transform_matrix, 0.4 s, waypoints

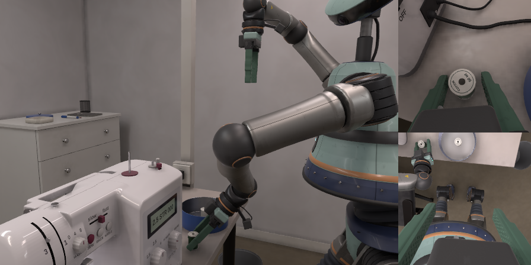R 347 -15 492, 0 0 -100, 0 -100 0, 80. L 459 193 21, 61 23 -76, 34 -94 -1, 46. Camera 146 942 488, 36 -92 -17, -93 -37 1
right matrix: 1.000 0.000 0.000 0.347 0.000 -1.000 0.000 -0.015 0.000 0.000 -1.000 0.492; gripper: 0.080
left matrix: 0.713 0.337 0.614 0.459 0.249 -0.941 0.228 0.193 0.655 -0.010 -0.755 0.021; gripper: 0.046

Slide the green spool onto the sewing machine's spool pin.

right matrix: 1.000 0.000 0.001 0.347 0.000 -1.000 0.000 -0.015 0.001 0.000 -1.000 0.492
left gripper: 0.000
